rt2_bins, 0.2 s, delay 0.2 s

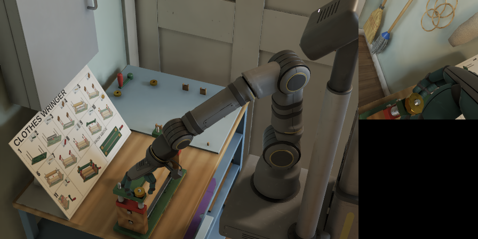R 374 267 185, -1 -1 -100, 89 46 -2, 38, tips 13 14 104, 17 64 105, 4 64 105. Base. Camera -86 1102 1249, 29 -70 -65, -93 -38 -1

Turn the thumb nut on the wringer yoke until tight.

0 128 128 128 128 128 186 135 128 128 128 128 128 128 128 128 128 128 128 128
